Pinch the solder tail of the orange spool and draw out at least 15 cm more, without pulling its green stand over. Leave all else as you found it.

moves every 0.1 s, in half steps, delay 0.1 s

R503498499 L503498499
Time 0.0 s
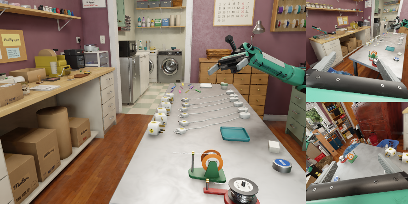C516 R568532460437524426431527567110e688553511 L548521271456511589589523540110e651563223

R499500490501502498500
R492504471503506495495
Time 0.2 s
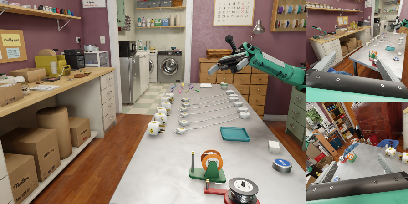C516 R567533458437525427432527568105e688553512 L548521271456511589589523540110e651563223

R483508447503512490500
R476512427504518486490
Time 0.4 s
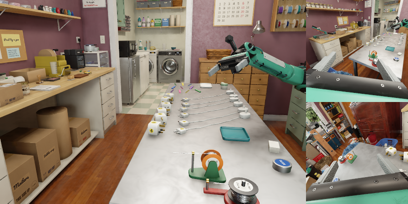C516 R565534453435528429435528571105e685551512 L548521271456511589589523540110e651563223

R472514415505520484500
R471516412506520483490e430504484
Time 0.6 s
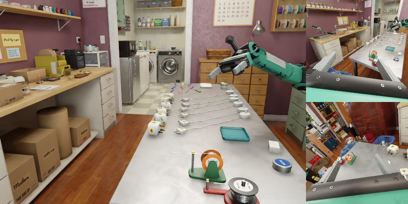C516 R562536444432533435443531576095e680549512 L548521271456511589589523540110e651563223

R469518411506520483500
R467520412506522483491
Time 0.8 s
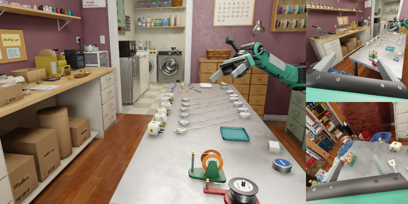C516 R557539432429541443453533582076e672551509 L548521271456511589589523540110e651563223

R466520414508522484500
R467522415508522484490
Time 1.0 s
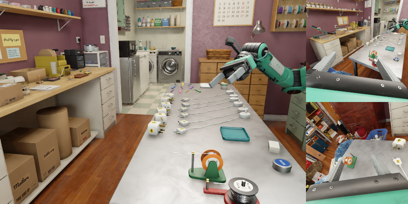C516 R554541425428546448460533585076e661555503 L548521271456511589589523540110e651563223

R467524415506520483500
R464526417506520483490
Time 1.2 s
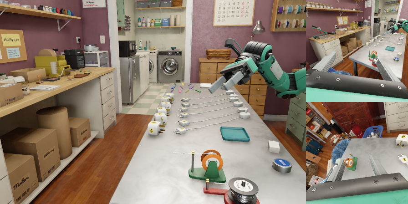C516 R550543415427552455469533589066e651558496 L548521271456511589589523540110e651563223

R462530421506522483500
R462534423506522483490
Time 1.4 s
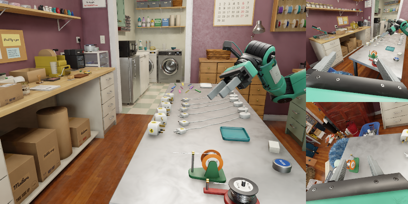C516 R546547406428558462479533592056e641560486 L548521271456511589589523540110e651563223

R460540427506520483500
R455544431506520483496
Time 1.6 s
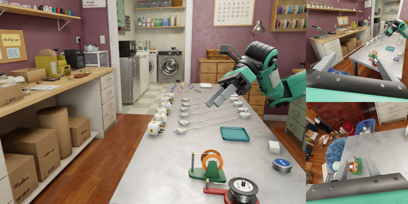C516 R541552398429564469488532594046e632561477 L548521271456511589589523540110e651563223

R452548440508520484500
R450554451508520484500
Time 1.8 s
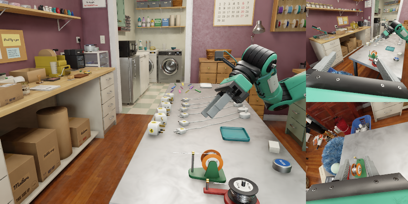C516 R535557391431569477498530595042e626561467 L548521271456511589589523540110e651563223

R457550467504518486500
R470538484503512490500
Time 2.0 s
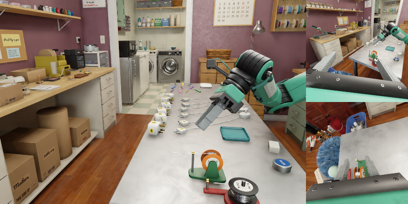C516 R529564386435574484508528596042e622561460 L547521271456511589589523540110e651563223

R483522497503506495500
hold
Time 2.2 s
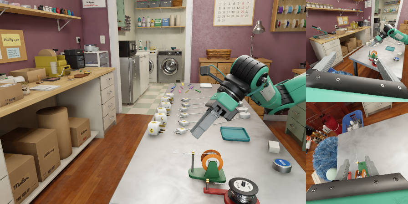C516 R527566386436575486509526596042e620560457 L548521271456511589589523540110e651563223

hold
hold
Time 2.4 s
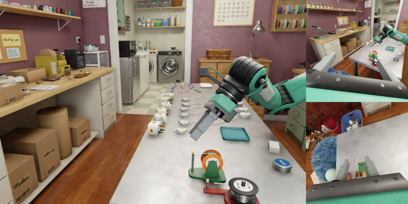C516 R527566386436575486509526596042e620560457 L548521271456511589589523540110e651563223

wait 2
R503498502
hold
R502498504
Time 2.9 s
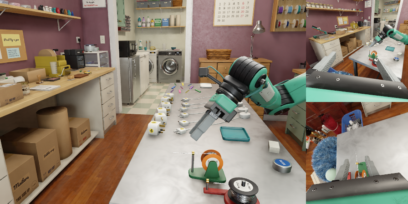C516 R527566386436575486509526596042e620561457 L548521271456511589589523540110e651563223

hold
hold
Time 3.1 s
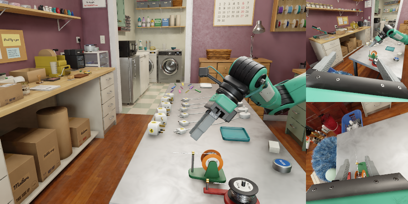C516 R527566386436575486509526596042e620561457 L548521271456511589589523540110e651563223

R497506498
R487516494498500499495
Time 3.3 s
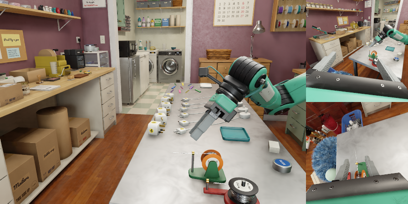C516 R526567386436575485509527596042e620561457 L548521271456511589589523540110e651563223

R477530491
R470538489499500502493
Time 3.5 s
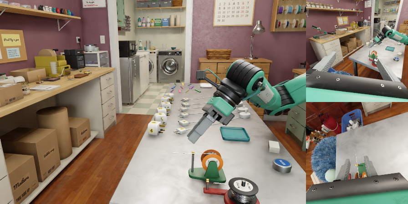C516 R523571384436575485510527596030e620561455 L548521271456511589589523540110e651563223

R470536491
R475528494500500500496
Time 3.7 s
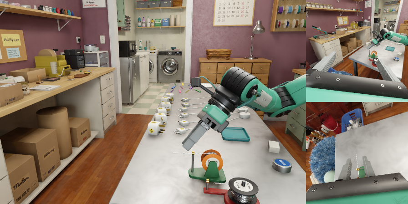C516 R520576383436575485510527596026e619562453 L547521271456511589589523540110e651563223

R483520497
R489514498
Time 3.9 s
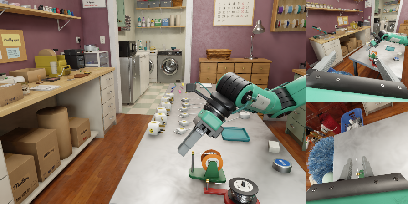C516 R518577383436575485509527596026e619562451 L548521271456511589589523540110e651563223

R496506500
hold
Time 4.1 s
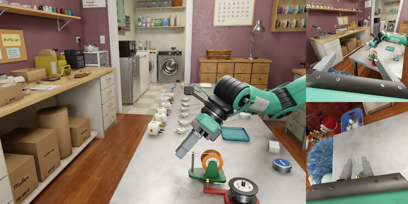C516 R517579383436575485509527596026e619562451 L548521271456511589589523540110e651563223

R502498501
R503498502499500502474
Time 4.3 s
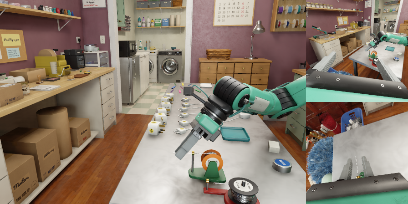C516 R517579383436575485509527596024e619562451 L548521271456511589589523540110e651563223

hold
hold
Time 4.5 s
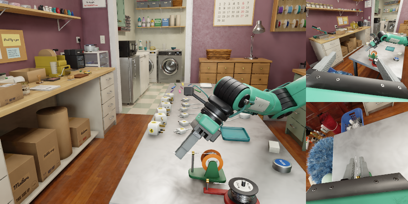C516 R517578383435575485509527596000e619562451 L548521271456511589589523540110e651563223

hold
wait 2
R493498503
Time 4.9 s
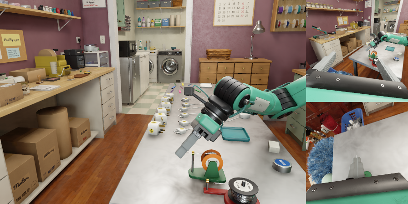C516 R517578383435575485509527596000e619562451 L548521271456511589589523540110e651563223

R482498503
R469496505501502503500
